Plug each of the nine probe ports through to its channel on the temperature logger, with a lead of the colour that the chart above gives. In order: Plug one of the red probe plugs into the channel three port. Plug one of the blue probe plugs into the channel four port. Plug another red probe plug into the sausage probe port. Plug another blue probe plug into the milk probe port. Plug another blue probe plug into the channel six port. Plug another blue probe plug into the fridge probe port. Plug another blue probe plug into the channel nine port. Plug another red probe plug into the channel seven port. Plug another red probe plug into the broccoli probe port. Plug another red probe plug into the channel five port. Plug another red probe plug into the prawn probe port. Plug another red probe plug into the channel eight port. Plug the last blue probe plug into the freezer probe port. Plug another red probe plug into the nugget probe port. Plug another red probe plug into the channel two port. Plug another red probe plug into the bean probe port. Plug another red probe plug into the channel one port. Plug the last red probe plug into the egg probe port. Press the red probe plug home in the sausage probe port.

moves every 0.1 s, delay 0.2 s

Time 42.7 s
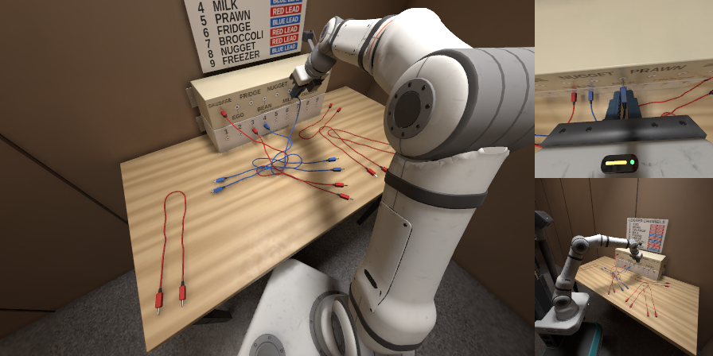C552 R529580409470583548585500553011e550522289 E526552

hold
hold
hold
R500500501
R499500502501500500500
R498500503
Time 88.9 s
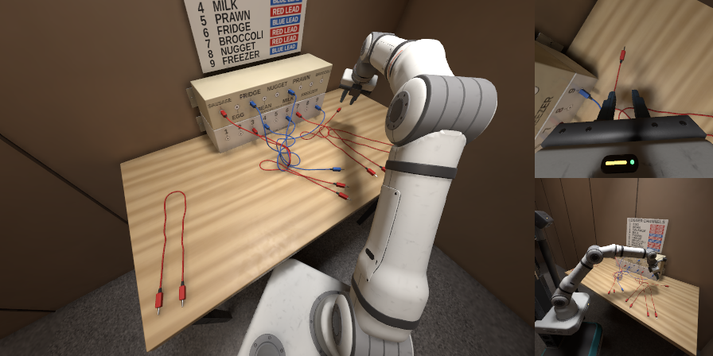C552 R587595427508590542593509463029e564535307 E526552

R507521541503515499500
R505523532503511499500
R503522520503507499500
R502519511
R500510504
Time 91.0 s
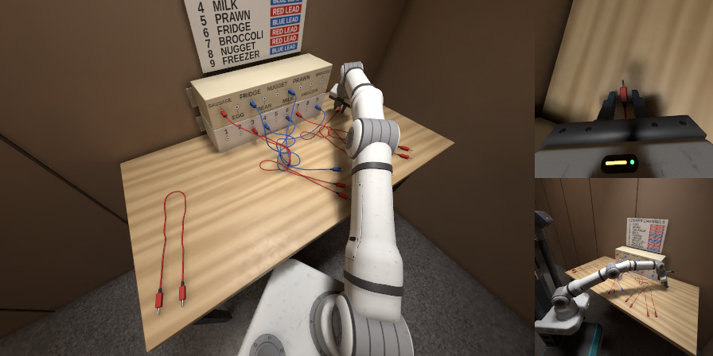C552 R593619451521587544578512439029e566568333 E526552

hold
hold
R500498499
R500491499500499500500
R500481498499498500500
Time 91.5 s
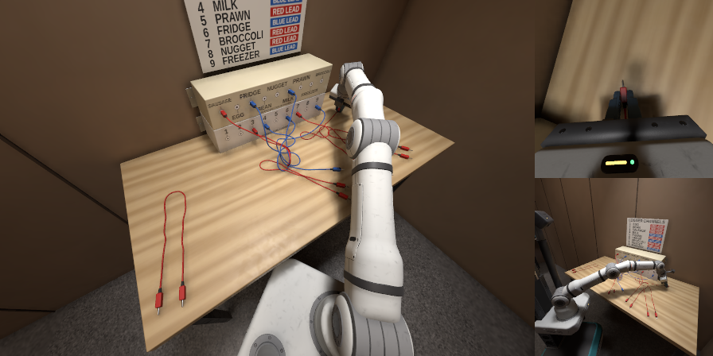C552 R593619451521588544578512439011e566569333 E526552

R500466492499494500500
R501456483498489500500
R502451468496483501500
R501456457495478501500
R499463448494472500500
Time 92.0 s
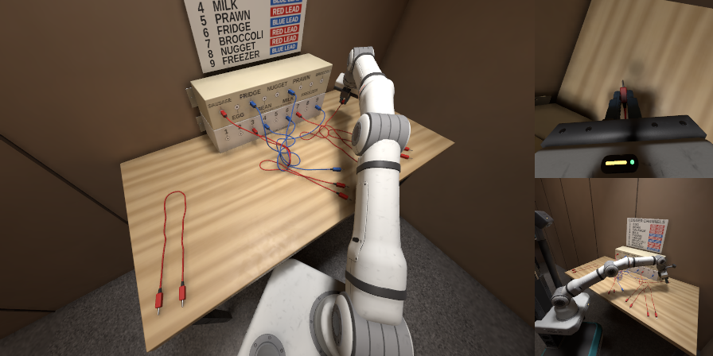C552 R593604446516588544585511448011e567563330 E526552

R495467444495468498500
R489473448496465497500
R482476456498463497500
R473477468501463497500
R466477481504464497500
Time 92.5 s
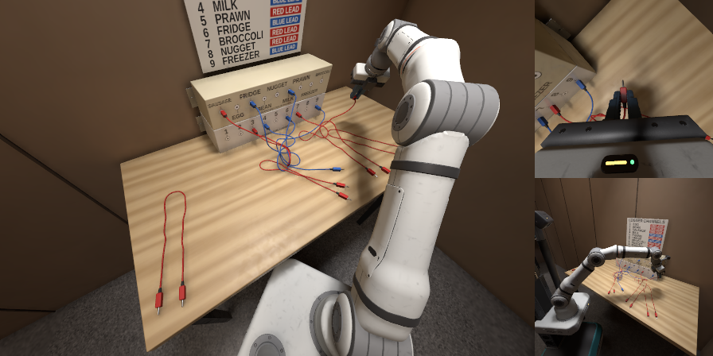C552 R591587421496592540600506497011e569537309 E526552

R457480502506469498500
R454486522506475500500
R460495533504484501500
R470500532502492501500
R482502524
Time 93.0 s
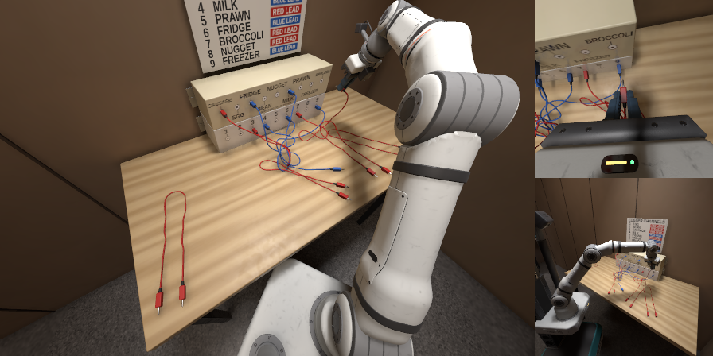C552 R571578420477589540587500549011e566533304 E526552

R489502516
hold
R498499502501500500500
hold
hold
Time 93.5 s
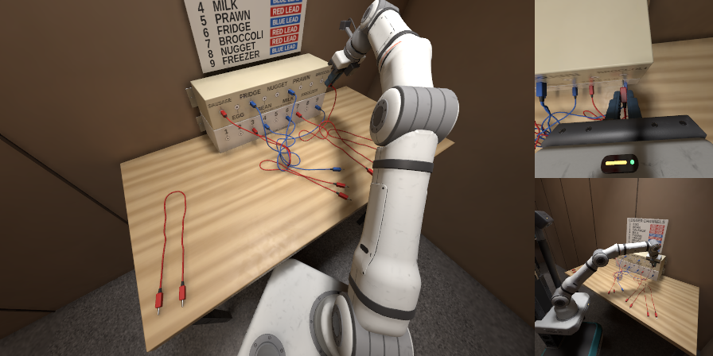C552 R564578429475588540585500552011e564542315 E526552

hold
R500501501
R500501502499500500500
R500501503499500499500
R499501503499500499500
R498500504
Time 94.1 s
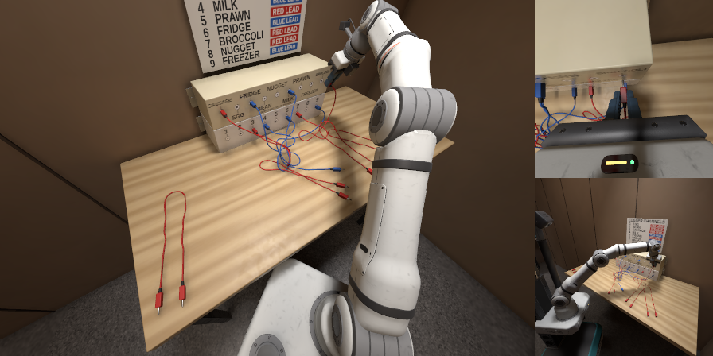C552 R564579430475589539585500552011e564543316 E526552

R497500505
R497500505
R496499504
R496500505
R496501507
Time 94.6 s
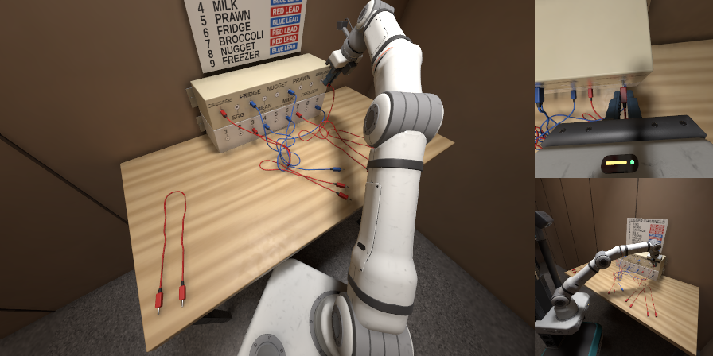C552 R563579432476589539585500553011e563546319 E526552

R496501507501500501500
R496501508
R496501508
R495501509502500500500
R495501509
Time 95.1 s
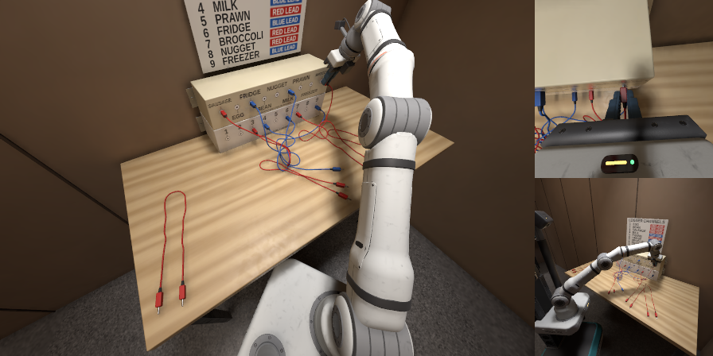C552 R562579434475589538585501553011e563550322 E526552

hold
hold
R499501502
R501500499501501500500
R501500498500501500500
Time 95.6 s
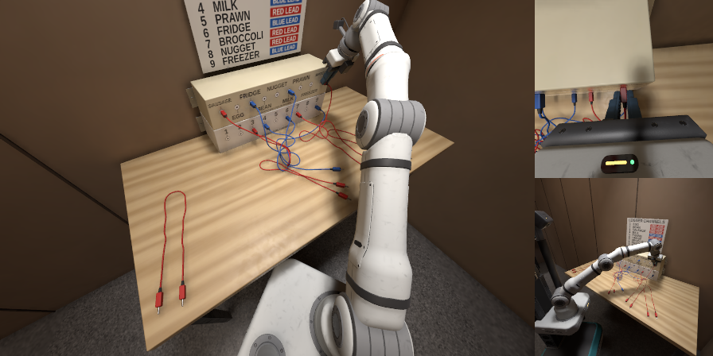C552 R561579435476589538585500553011e563552324 E526552

hold
hold
R501500499499500500518
R501499499
R504497495500501500500
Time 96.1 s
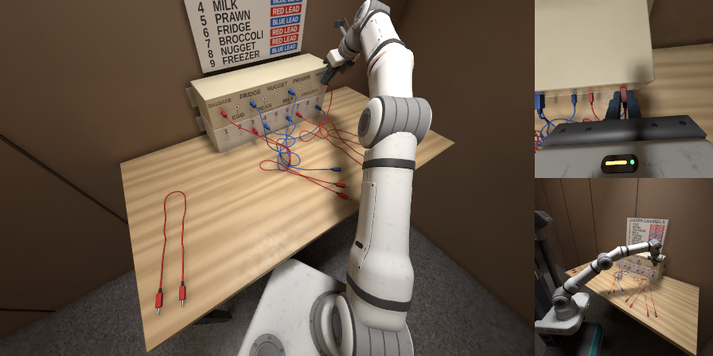C552 R561579434476589539585500552011e563549322 E526552

R507494489500503500500
R513488478500507500500
R519486469500512500500
R525486461501520500500
R526489458501527500500
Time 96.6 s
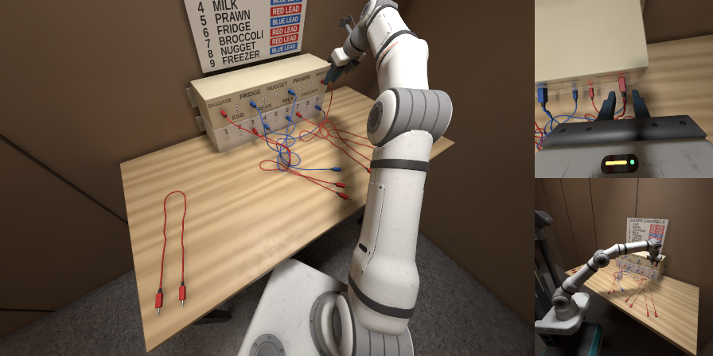C552 R565576428478589540588500547029e563543316 E526552

R523496460501532500500
R520502464500535499500
R517508470500537499500
R515510473501537499500
R513511474501537499500
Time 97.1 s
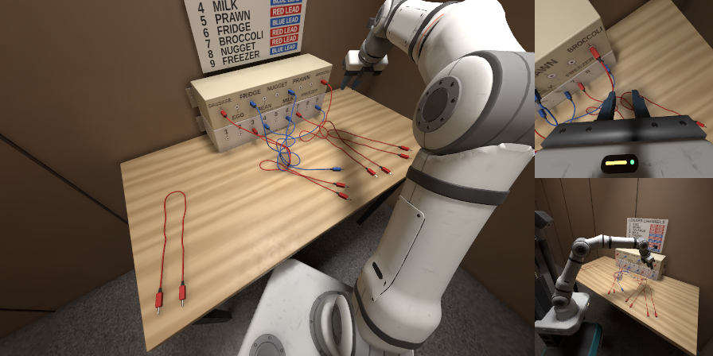C552 R577574409502588548600500497029e561523291 E526552

R513512474501538499500
R512513475501538499500
R512513474501538499500
R511512472500538499500
R511512472500538499500
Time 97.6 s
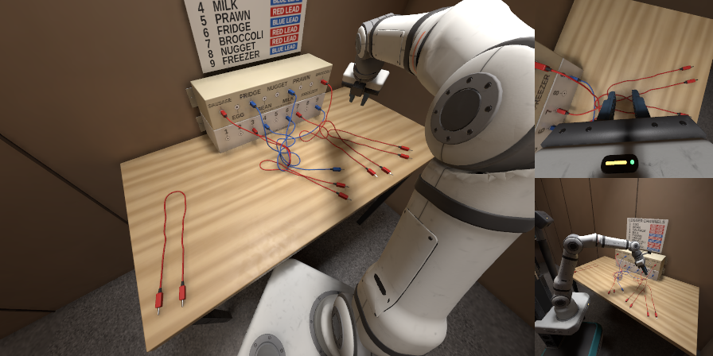C552 R584580396532586539577500437029e556518281 E526552

R511513471500537499500
R511513471500537498500
R510513470500538498500
R508513470500538498500
R508513470500537498500
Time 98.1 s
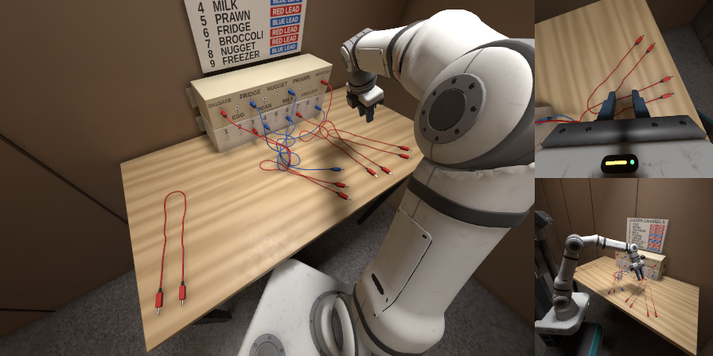C552 R589586381552585511522499403029e554519283 E526552

R508514470499537498500
R508514469499537499500
R507514469499538499500
R506516469499537499500
R505519470498536498500
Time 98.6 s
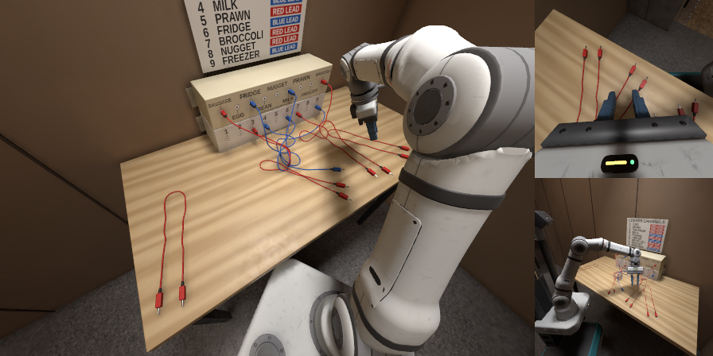C552 R593593366550583477458500409029e556522289 E526552

R504524473498532499500
R503526478499527499500
R502524486499517500500
R501518493500508500500
R500510498500503500500
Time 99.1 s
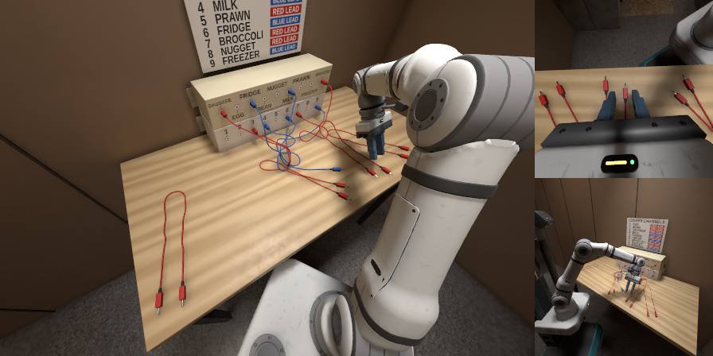C552 R596604352531582452416500445029e561525294 E526552

R500504499
hold
hold
R501504499500499500500
R501509499
R501515499500499500500
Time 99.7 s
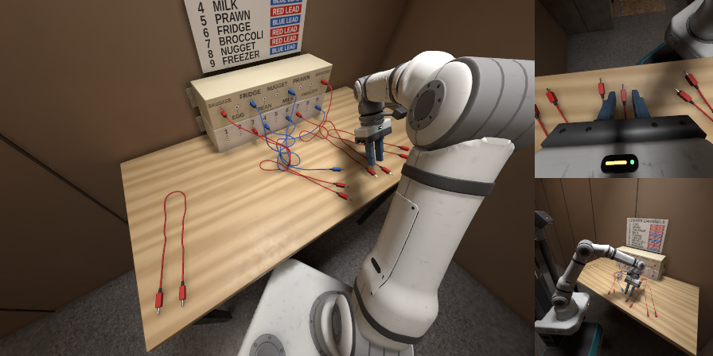C552 R596608351529582450414500449029e562526295 E526552

R501519499501499500500
R501519498
R501515499
R500510500
R500506500
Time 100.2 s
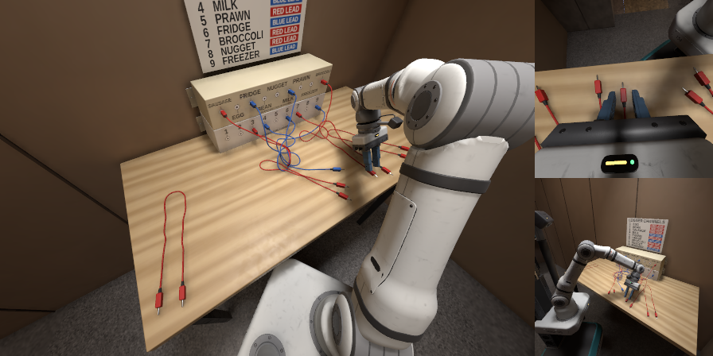C552 R596616351530582451415500448029e563527297 E526552

R500503500
R500501500500499500471
hold
R500499500500500500500
hold
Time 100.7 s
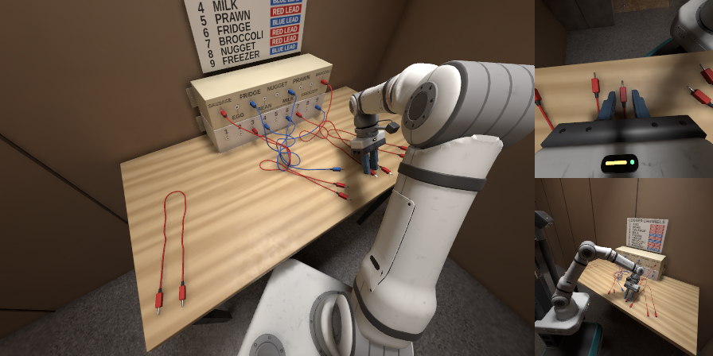C552 R596619351530582451415500447026e563528298 E526552

hold
hold
R500499500
R500491500500498500500
R499480501500494500500
R496464502500486500500
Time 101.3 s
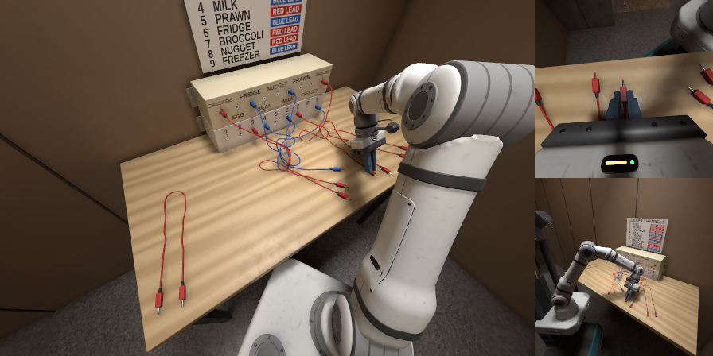C552 R597619351530582451415500447011e563528298 E526552

R492452505500477500500
R487448507500470499500
R484452510500465499500
R481460512500463500500
R479466513500462500500
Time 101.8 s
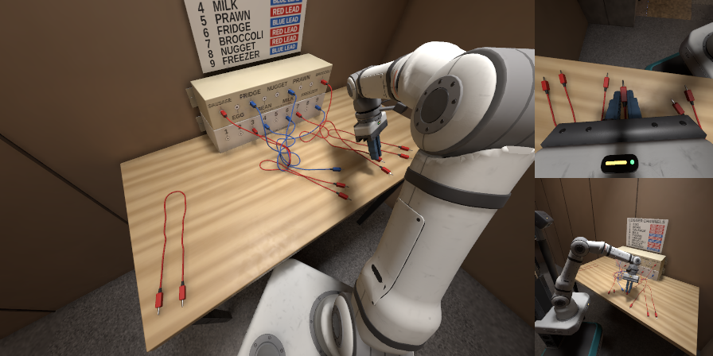C552 R594600353543582462434500425011e558521288 E526552

R478472514500462500500
R476477514500462500500
R475482514501463500500
R474485514501462500500
R474488514500462500500
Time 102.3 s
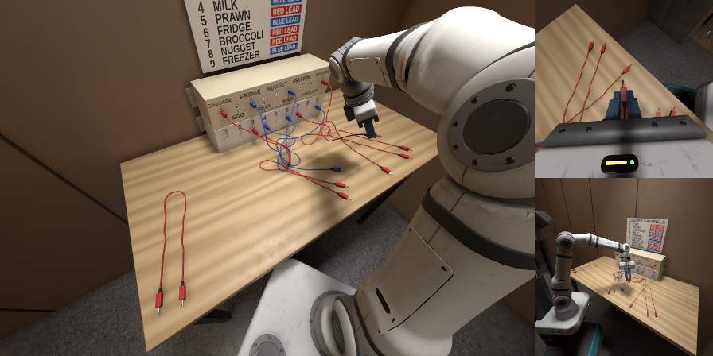C552 R583584360558582497495500400011e552515270 E526552

R473491514500462501500
R472494514500463501500
R471495513500462501500
R470497513500462500500
R469498513501462500500
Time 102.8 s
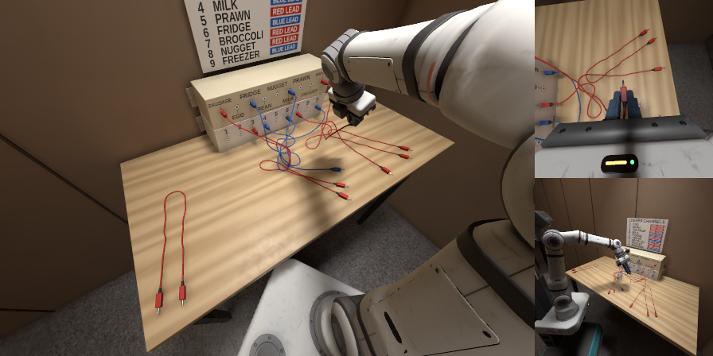C552 R569578367547582533558500418011e551512256 E526552

R468500512501462501500
R468500511500462501500
R469501511500464500500
R469503512500465500500
R467507514500465501500
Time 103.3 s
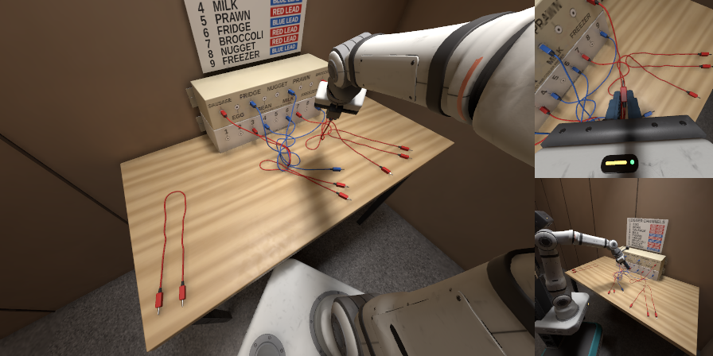C552 R553577373516582555596500472011e552511250 E526552

R464511517500465501500
R461522523500468500500
R460532530500471500500
R463540534500478501500
R468542535500486501500
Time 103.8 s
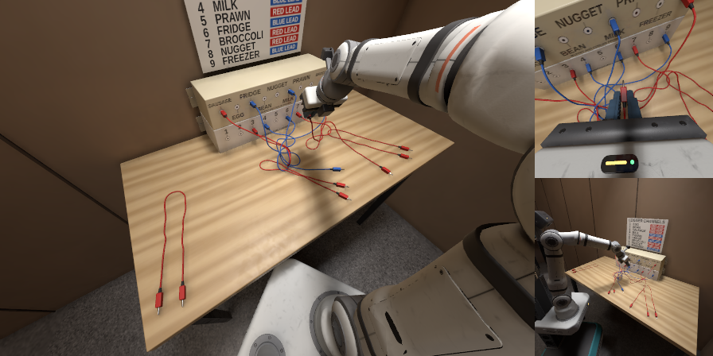C552 R536582381483582555595499531011e552512259 E526552

R474539531501493500500
R480534526500496500500
R487525518
R491517512
R495509505
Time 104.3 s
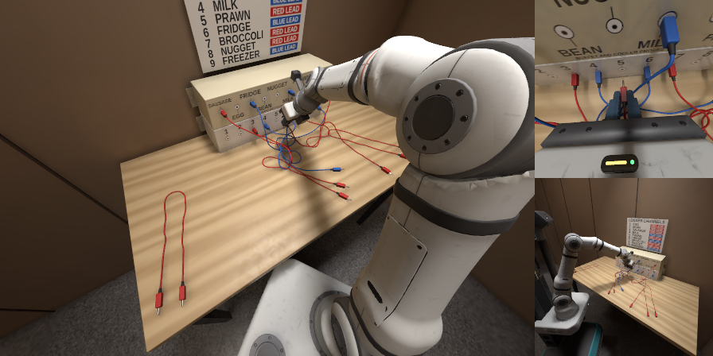C552 R521601397470582549585499553011e548519282 E526552

hold
R500501500
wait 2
R500501502
R499502504
R498502505
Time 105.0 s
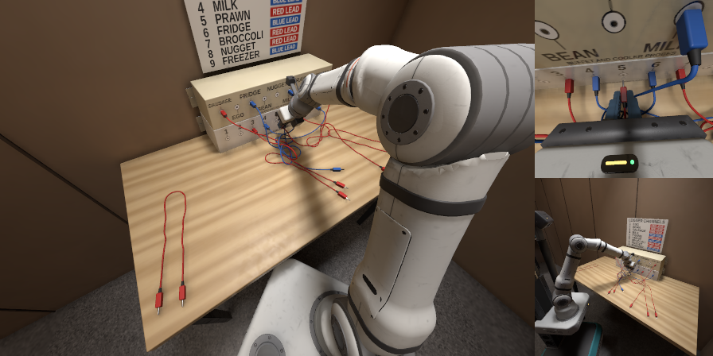C552 R518606400470582549585500553011e547521286 E526552

R498502505
R497502505
R497502505
R496501505
R496501505
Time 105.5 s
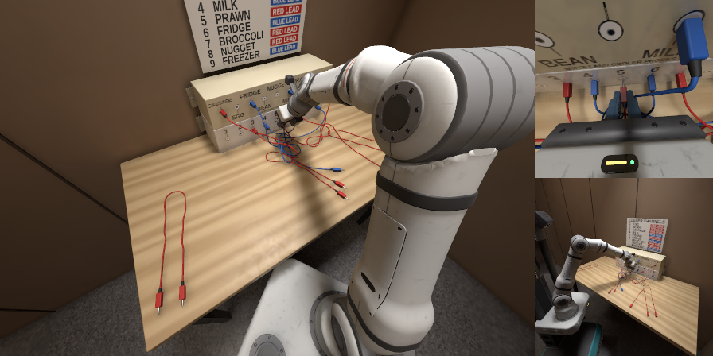C552 R518606403470582549585500553011e546522289 E526552

R496501506500500501500
R496502507
R496502508501500501500
R496502507
R495502509
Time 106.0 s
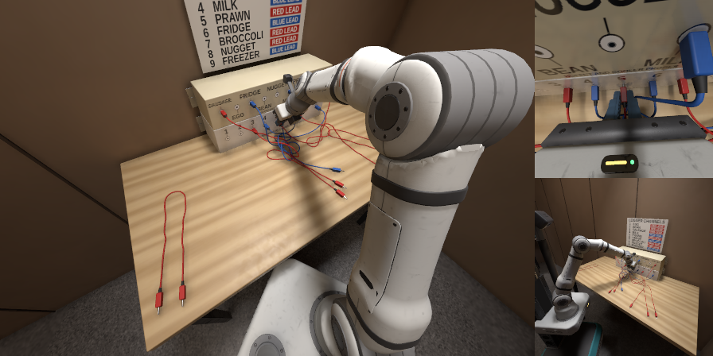C552 R516606405469582548585500553011e546523291 E526552

R494502510
hold
hold
R498502503
R500501500501500500500
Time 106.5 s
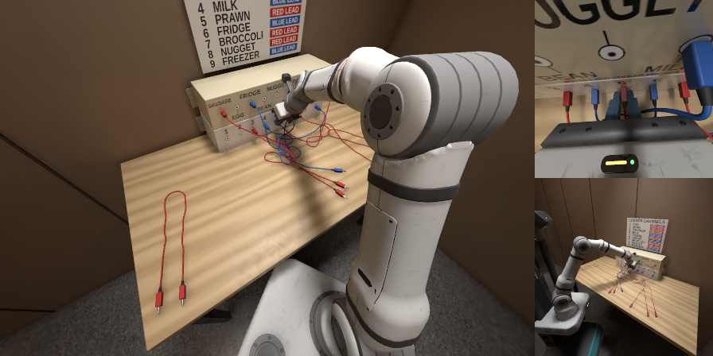C552 R515606406469582548585501553011e545524293 E526552

R501501499
hold
hold
R500501499499500500518
R500500499
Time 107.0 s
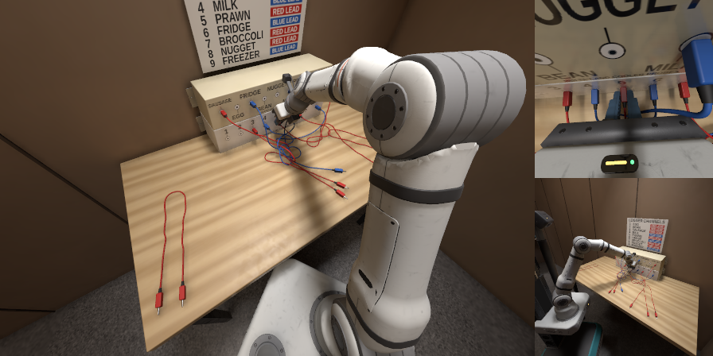C552 R515606406469581549585500553011e546523291 E526552

R503495495499501500500
R506486490500502499500
R513473482500504499500
R518463475500505500500
R523457469500508500500
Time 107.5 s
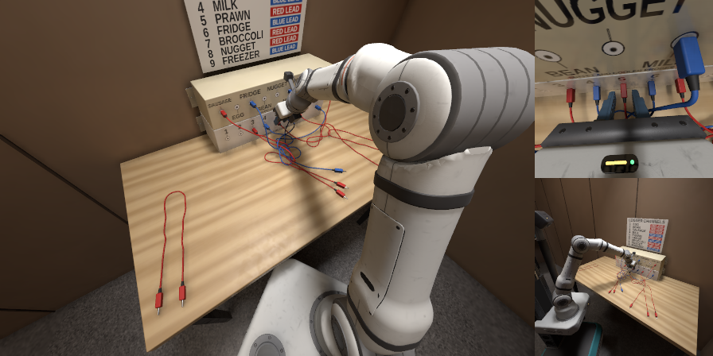C552 R517603403470582549585500552029e546522289 E526552

R527454467500511500500
R532457466499517500500
R536461466499522500500
R539471470499528499500
R541482475499533499500
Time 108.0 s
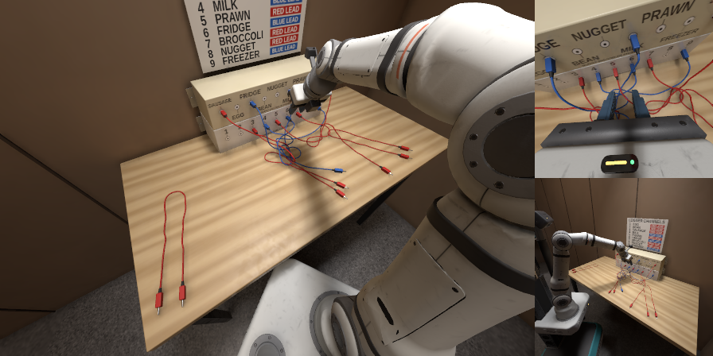C552 R530581387480582554594501533029e550514267 E526552

R540495481499535499500
R538502485499536499500
R536509488499537499500
R536511490500537499500
R535513490500537499500
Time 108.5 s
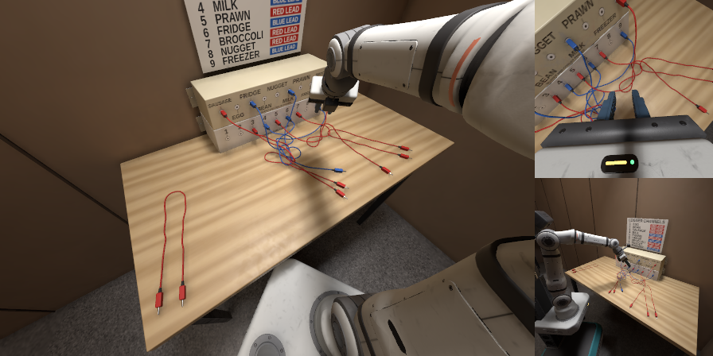C552 R550575376514582555597500477029e552511252 E526552

R535513489500537500500
R534514488499538500500
R534514487499538499500
R534514487499537499500
R534513486500537499500
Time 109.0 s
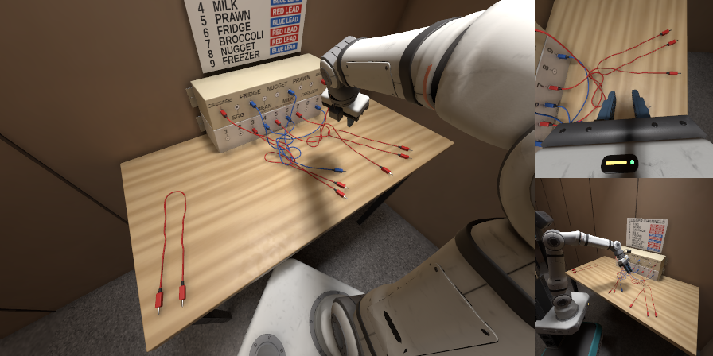C552 R568582370544582536563500422029e551512258 E526552

R533513486500537500500
R532513486499537500500
R532514486499536500500
R531514485499536499500
R531514485500536499500
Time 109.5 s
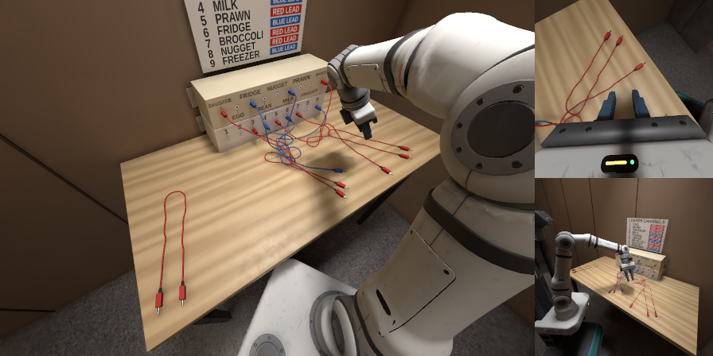C552 R585589363557582501503499400029e552515271 E526552

R531515486500537499500
R531517486500537500500
R529520486500535500500
R526524488500531500500
R521526490500525500500
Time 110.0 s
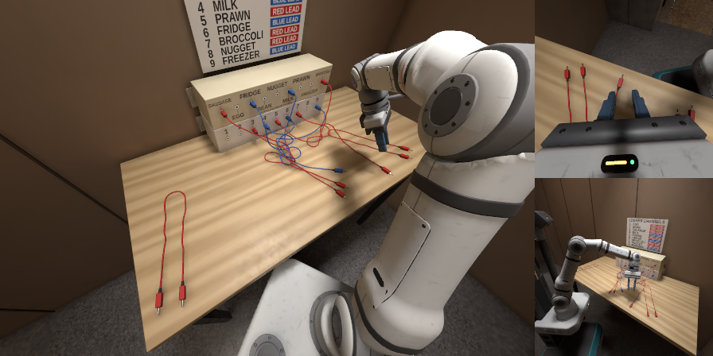C552 R600597356546582467442500419029e558521286 E526552

R513524494499516500500
R506518497500507500500
R501510499500502499500
hold
hold
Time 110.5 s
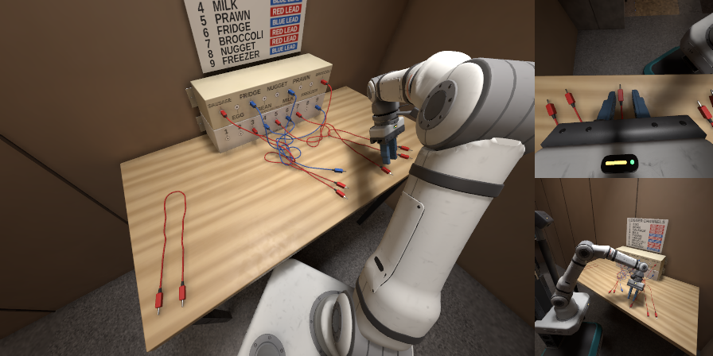C552 R608608352534582454419499441029e566526295 E526552

hold
R502503501
R504508501
R506514501
R505518501
R503519501
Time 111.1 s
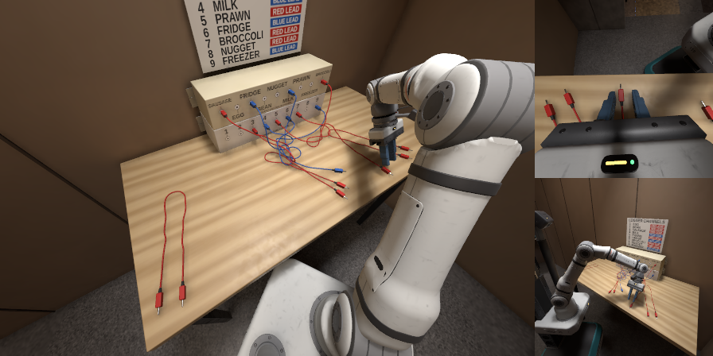C552 R609610352534582453419500441029e566527296 E526552

R501516501
R500510500
R500506500
R500503500
R500501500500500500471
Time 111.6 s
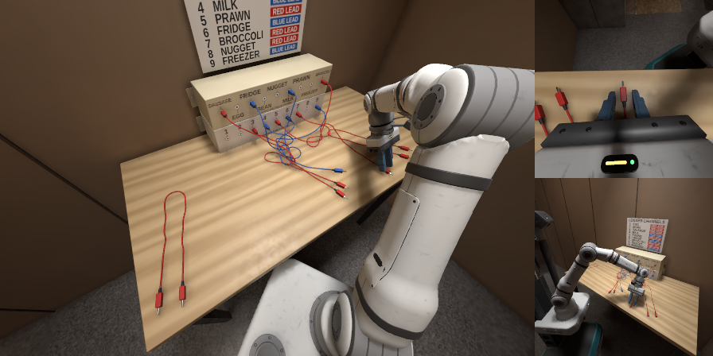C552 R610618353534582453419500441029e568529299 E526552

hold
hold
hold
hold
hold
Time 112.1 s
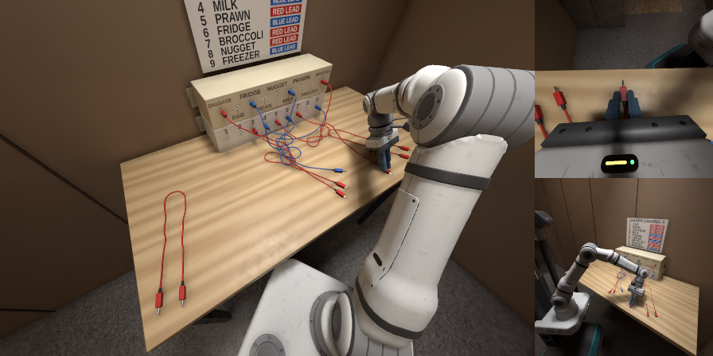C552 R610619353534582453419500441012e568530300 E526552

R500499500
R500491500500498500500
R499481501500494500500
R497465504500487500500
R494454508500480500500
R490449512501472500500
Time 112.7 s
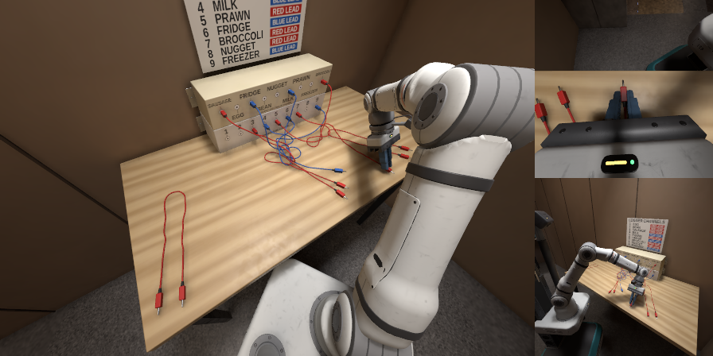C552 R610615353536582455422500438011e567528298 E526552

R486451516501466500500
R483458519500463500500
R481465520500463500500
R480473521500463500500
R478477521501463500500
